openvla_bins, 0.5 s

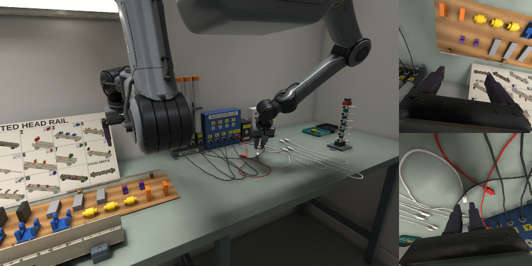R 281 58 954, 5 72 69, -100 4 3, 20. L -262 20 714, -5 86 52, -90 18 -39, 94. Base. Camera 428, -5 -95 -31

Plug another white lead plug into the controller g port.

129 125 139 128 131 129 53 128 128 128 128 128 128 255 128 128 128
